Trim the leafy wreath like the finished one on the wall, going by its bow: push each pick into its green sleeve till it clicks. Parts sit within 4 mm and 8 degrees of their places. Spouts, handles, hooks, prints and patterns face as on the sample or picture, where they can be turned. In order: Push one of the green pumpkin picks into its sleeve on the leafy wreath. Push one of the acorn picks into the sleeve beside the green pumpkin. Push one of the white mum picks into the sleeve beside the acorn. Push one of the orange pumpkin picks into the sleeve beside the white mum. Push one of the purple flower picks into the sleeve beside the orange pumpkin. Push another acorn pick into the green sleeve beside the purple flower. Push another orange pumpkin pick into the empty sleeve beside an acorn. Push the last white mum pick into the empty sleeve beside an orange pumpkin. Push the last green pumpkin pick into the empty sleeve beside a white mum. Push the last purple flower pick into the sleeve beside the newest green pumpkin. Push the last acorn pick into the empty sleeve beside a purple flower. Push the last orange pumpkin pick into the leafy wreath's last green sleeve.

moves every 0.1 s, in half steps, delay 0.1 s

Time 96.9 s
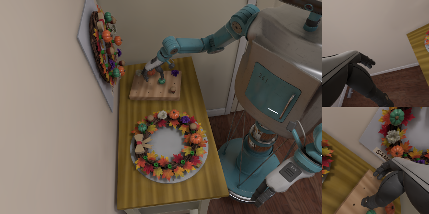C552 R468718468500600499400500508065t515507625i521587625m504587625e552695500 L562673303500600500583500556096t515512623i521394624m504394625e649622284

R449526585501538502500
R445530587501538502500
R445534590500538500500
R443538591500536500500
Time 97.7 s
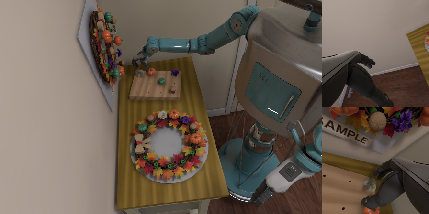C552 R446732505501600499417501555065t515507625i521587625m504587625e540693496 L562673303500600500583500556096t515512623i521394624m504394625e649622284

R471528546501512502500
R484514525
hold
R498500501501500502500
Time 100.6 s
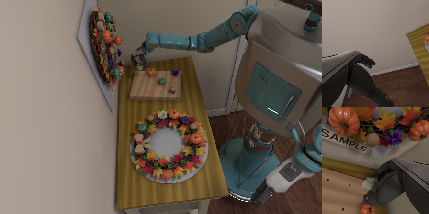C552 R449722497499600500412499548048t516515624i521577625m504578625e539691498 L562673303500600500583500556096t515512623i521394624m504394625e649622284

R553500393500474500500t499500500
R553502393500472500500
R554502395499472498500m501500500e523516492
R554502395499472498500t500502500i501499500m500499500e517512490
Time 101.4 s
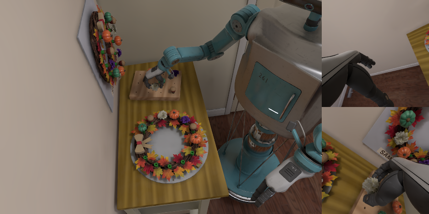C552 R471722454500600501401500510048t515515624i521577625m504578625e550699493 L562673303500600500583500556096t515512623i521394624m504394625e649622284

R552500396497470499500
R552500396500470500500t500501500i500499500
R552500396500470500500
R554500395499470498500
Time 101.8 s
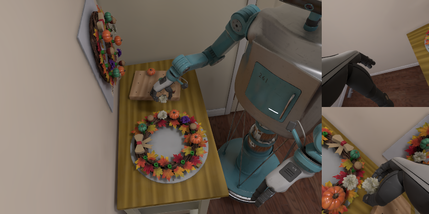C552 R481722432500600501401500489048t516514625i521577626m504578625e550702487 L562673303500600500583500556096t515512623i521394624m504394625e649622284

R554500395499470498500
R552498396500472500500
R552498396498474501500e488510445
R552500396497474499500
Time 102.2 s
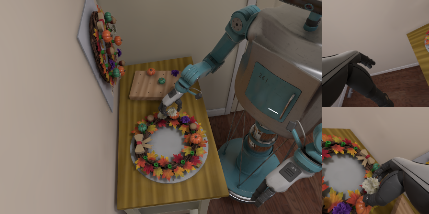C552 R492721410500600501405500469048t516514625i521577626m504578625e548705476 L562673303500600500583500556096t515512623i521394624m504394625e649622284

R553500397499476498500
R554500395499478498500
R554500395500480500500
R553502397500482500500e488496433
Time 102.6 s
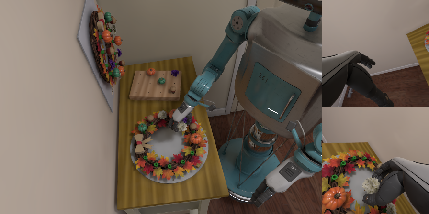C552 R503722388500600500412500453048t516514625i521577626m504578625e546707463 L562673303500600500583500556096t515512623i521394624m504394625e649622284

R545504411498484501500e473488451
R534510433497490499500e469486469
R522510461499494498500e479490482
R509506483e490494494
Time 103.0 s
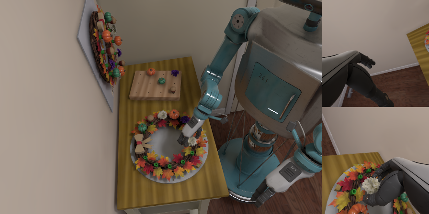C552 R512723371500600500416500445048t516514625i521577626m504578625e542705451 L562673303500600500583500556096t515512623i521394624m504394625e649622284

hold
hold
hold
hold
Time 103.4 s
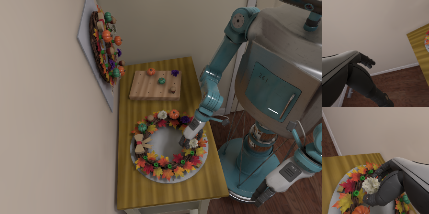C552 R512723370500600500417500445048t516514625i521577626m504578625e541704450 L562673303500600500583500556096t515512623i521394624m504394625e649622284

R499520498
R499542498
R499556498
R499558498
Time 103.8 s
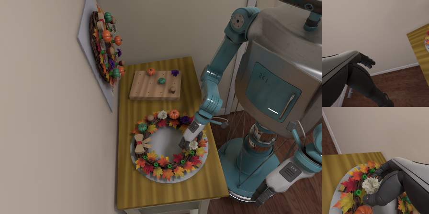C552 R512729370500600500417500445048t516514625i521577626m504578625e542705451 L562673303500600500583500556096t515512623i521394624m504394625e649622284

R500556500
R500550500
R500538500
R500524500
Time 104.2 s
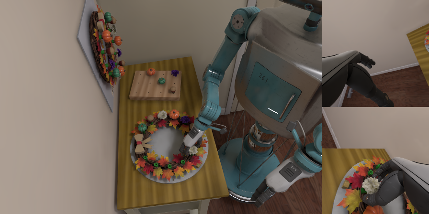C552 R512740370500600500417500445048t516514625i521577626m504578625e545706454 L562673303500600500583500556096t515512623i521394624m504394625e649622284

R500512500
hold
hold
R501500502
hold
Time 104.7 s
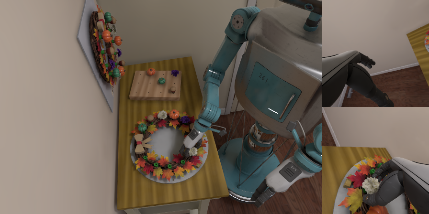C552 R512742370500600500417500445048t516514625i521577626m504578625e546707455 L562673303500600500583500556096t515512623i521394624m504394625e649622284

R500500500t500501500i499500500
Rt500499500i500499500
Ri500501500m500501500
Rt500498500i500502500m500502500
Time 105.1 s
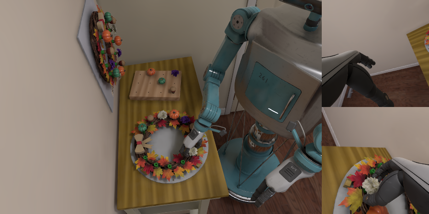C552 R512742370500600500417500445048t516514625i521577626m504578625e546707455 L562673303500600500583500556096t515512623i521394624m504394625e649622284

Rt500497500i500503500m500503500
Rt500497500i500503500m500504500
Ri500504500
Rt500499500
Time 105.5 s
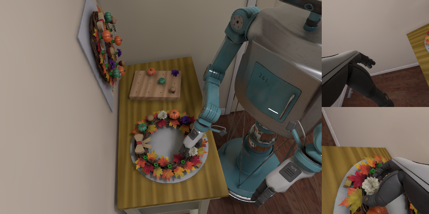C552 R512742370500600500417500445054t516511625i521580626m504581625e546707455 L562673303500600500583500556096t515512623i521394624m504394625e649622284

Rm500501500
hold
R500494500
R500484500
R500476500t500506500i500495500m500494500
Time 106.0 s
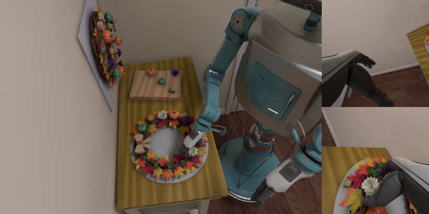C552 R512741370500600500417500445057t515510625i521582626m504583625e546707455 L562673303500600500583500556096t515512623i521394624m504394625e649622284

R499474498t500511500i500489500m500489500
R499480498t500512500i500488500m500488500
R500488500t500507500i500496500m500497500
R500496500t500504499i500497499m500499499
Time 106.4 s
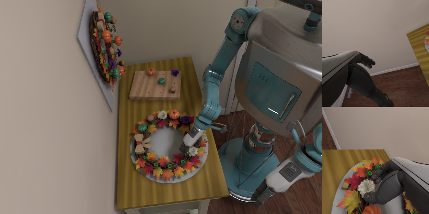C552 R512737370500600500417500445036t516521625i521572626m504572625e545706454 L562673303500600500583500556096t515512623i521394624m504394625e649622284

Rt499500500i500497500m500498500
Rt499503500i500495500m500495500
Rt500503500i500496500
Rt500505500i500496500m500495500
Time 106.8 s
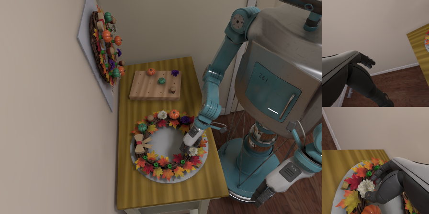C552 R512737370500600500417500445030t515523624i521568625m504569625e545706454 L562673303500600500583500556096t515512623i521394624m504394625e649622284

Rt500502500i500499500m500499500
Rt500504499i500497499m500499499
Rt500501500i500499500m500499500
Rt500502500i500499500m500499500
Rt500505499i500497499m500498500
Rt500501500i500500501m500499500
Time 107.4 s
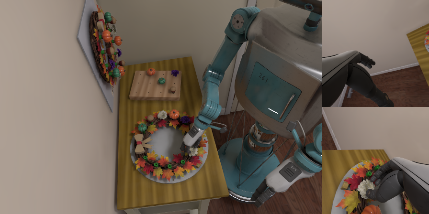C552 R512737370500600500417500445022t515528624i521565625m504566625e545706454 L562673303500600500583500556096t515512623i521394624m504394625e649622284

Rt500502500i500499500
R500504500t500498501i500502501m500501501
R501512502i500501500m500500501
R502520503
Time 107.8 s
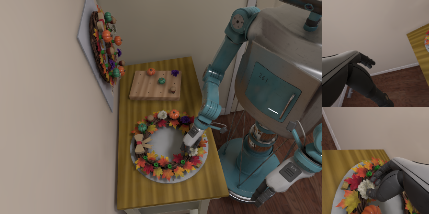C552 R512737370500600500417500445020t515530624i521564625m504565625e545706454 L562673303500600500583500556096t515512623i521394624m504394625e649622284

R502528508503502498500m500499500
R503534510
R504538511507500496500
R505540513i500503502
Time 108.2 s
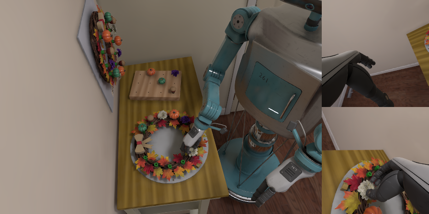C552 R511738370498600499416498445021t515528625i521562624m504565626e545706454 L562673303500600500583500556096t515512623i521394624m504394625e649622284

Ri501504502
R504540511508502493500i501505502
R504540511t500502499
Ri501507502
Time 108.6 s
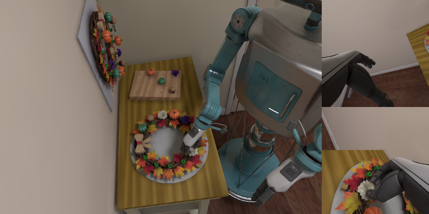C552 R511738370498600499416498445021t515527625i521562624m504565626e545707454 L563673303500600500583500556096t515512623i521394624m504394625e649622284

Rt500503499i500507503
R506536510t500500499i500511503m500504499e497500506
R501518506506500494500t500493500i500519503m500510500
R498500501503498496500t501485500i501527502m500515500
R495498498t500484500i501532500m500514500
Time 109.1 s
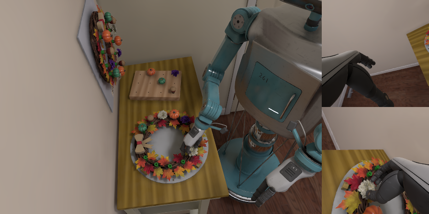C552 R512738370499600500417499445031t515524624i521569626m504571625e544706454 L562673303500600500583500556096t515512623i521394624m504394625e649622284

Rt500490500i500511499
R500500500i500497499
R500504500i500491500
R500510500i500494500
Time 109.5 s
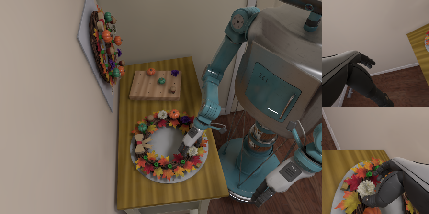C552 R511737370500600500417500444058t515511624i521587625m504582625e544706454 L562673303500600500583500556096t515512623i521394624m504394625e649622284

R500512500
R500514500
R500516500
R500516500
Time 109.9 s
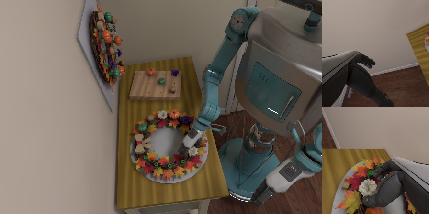C552 R511740370500600500417500445057t515511624i521583625m504583625e544706454 L562673303500600500583500556096t515512623i521394624m504394625e649622284

R500514500
hold
hold
Ri500497500m500497500
Ri500495500m500495500
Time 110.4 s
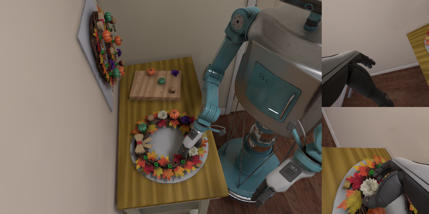C552 R511741370500600500417500444057t514510624i521583625m504583625e545706454 L562673303500600500583500556096t515512623i521394624m504394625e649622284

Ri500495500
Ri500495500m500495500
Rt501504500i500499500m501500500
Rt501508500i500498500m500500499
Rm500501500
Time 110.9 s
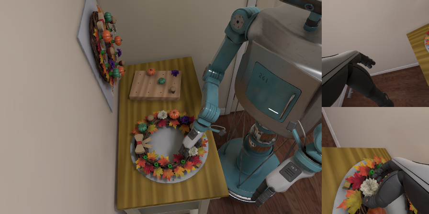C552 R511741370500600500417500444051t514511624i521577625m504577625e545706454 L562673303500600500583500556096t515512623i521394624m504394625e649622284

hold
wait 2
R498502501
R500498500
R499494498
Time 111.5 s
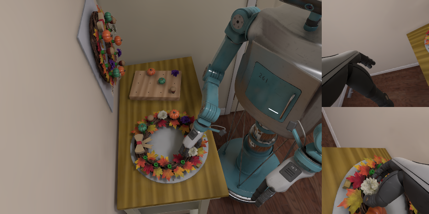C552 R512741370501600500417500444049t515514624i521577625m504578625e545706454 L562673303500600500583500556096t515512623i521394624m504394625e649622284

R499492498t500506500i500495500m500497500
Rt500506500
R500496500t500505500i500495499m500496500
Rt500506500i499494499m500496500
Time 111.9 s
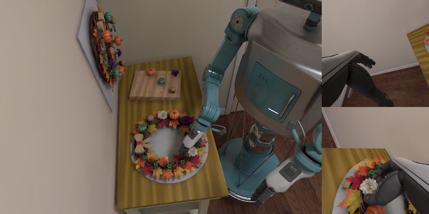C552 R511740369500600500417500444044t515517624i522575626m504576625e545706454 L562673303500600500583500556096t515512623i521394624m504394625e649622284

hold
Rt500506499m500497499
R501500502t500503500i500498500m500499500
Rt500499500i500501500m500501500
R504500503i500501500m500502500
Rt500498500i500502500m500502500
Rt500497500i500502500m500503500
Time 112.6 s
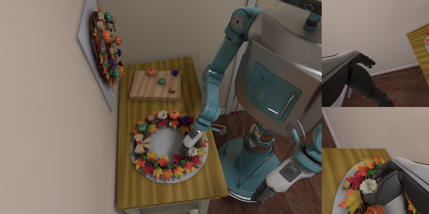C552 R512740370500600500417500444043t515517625i521575626m504575626e545706454 L562673303500600500583500556096t515512623i521394624m504394625e649622284

R500500500t500496500i500503500m500503500
R500502500t500492500i500509500m500509500
R500508500m500508500
R500512500
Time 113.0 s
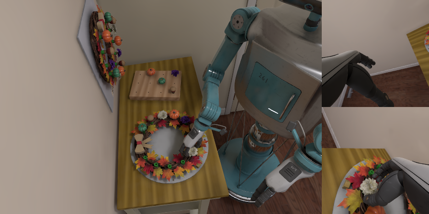C552 R512740370500600500417500444052t515513625i521580626m504580626e545707454 L562673303500600500583500556096t515512623i521394624m504394625e649622284

R500512500
R500510500
hold
hold
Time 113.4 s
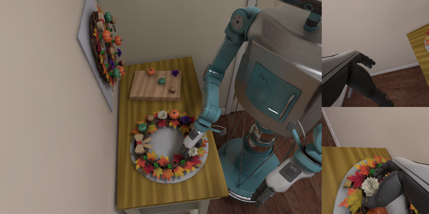C552 R512742370500600500417500444062t515508625i521585626m504585626e545707455 L562673303500600500583500556096t515512623i521394624m504394625e649622284

hold
Rt501506500i500495500m500494500
Rt501510500i500490500m500490500
Rt501504500i500498500m500499500
Rt500506499i500498499m500500499
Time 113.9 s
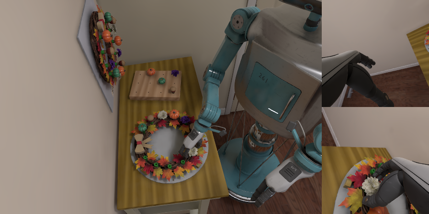C552 R512743370500600500417500444054t515512625i521581626m504580626e546707455 L562673303500600500583500556096t515512623i521394624m504394625e649622284

Rt501510499i500497499m500499499
hold
Rt501510499i500493500m500495500
Rt500510499
Ri500492499m500494499
Rt500510499
Rt500511499
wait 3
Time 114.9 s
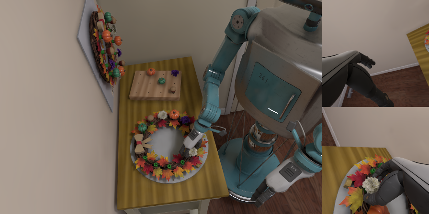C552 R512743370500600500417500444045t516517624i521577625m504578625e546707455 L562673303500600500583500556096t515512623i521394624m504394625e649622284

Ri499494500m500495500
R500496500
R500494500
R498490501t500511498i500493499m500494499
hold
Rt500510499i500494499
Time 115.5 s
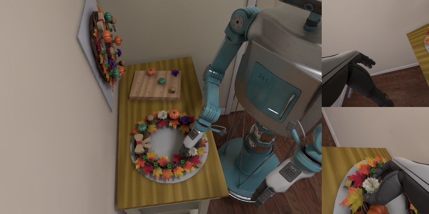C552 R512741370500600500417500444043t515518624i521576625m504577626e545707455 L562673303500600500583500556096t515512623i521394624m504394625e649622284

R500498500t500508499i500495499m500496499
Rt499506499i500497500
Rt499505499i500498500m500497499
R500500500t499503499i500499500m500498499
R500504500
R500506500t500502500m500499500
R500504500t500501500i500500501m500500501
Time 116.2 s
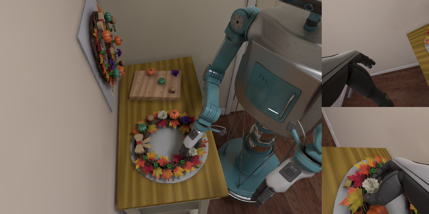C552 R512742370500600500417500444042t515518624i521575625m504576625e545707455 L562673303500600500583500556096t515512623i521394624m504394625e649622284

Rt500499500i500501500m500502500
Rt500498500i500502500m500502500
Rt500497500i500503500m500503500
Rt500497500i500504500m500503500
Rt501497500m500503500
Rt500498500
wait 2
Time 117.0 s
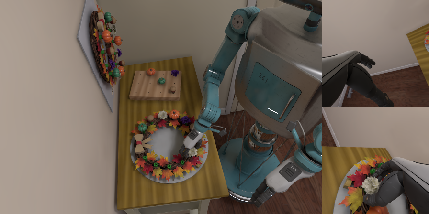C552 R512742370500600500417500444052t515514624i521580626m504581626e546707455 L562673303500600500583500556096t515512623i521394624m504394625e649622284

R500488500t500497500i500503500m500502500
R500466500
R495442512500504500500
R489424534500508500500
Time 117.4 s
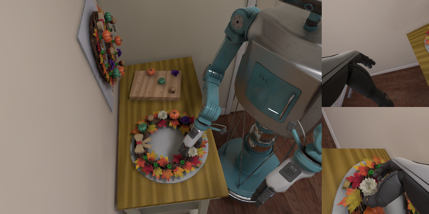C552 R512738370500600500417500445056t515511624i521583626m504582626e545707454 L562673303500600500583500556096t515512623i521394624m504394625e649622284

R481424561500512500500t500501500i500499500
R474438585500516500500t500501500e481492549
R470454599502520499500e486490565
R469466604502520499500e491490571
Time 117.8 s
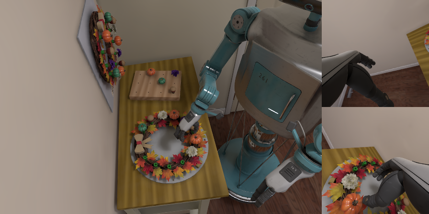C552 R508724384500600499412499453056t515512624i521582626m504583625e542705460 L562673303500600500583500556096t515512623i521394624m504394625e649622284

R468472607502522499500e499488576
R467478610502524499500
R467482610501524502500
R467488610501526502500
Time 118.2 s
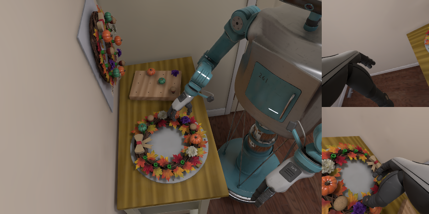C552 R501718406500600499405500468056t515512624i521582626m504583625e542703475 L562673303500600500583500556096t515512623i521394624m504394625e649622284

R467494610502526499500
R466498608502526499500
R466504608500526500500
R467508610500528500500
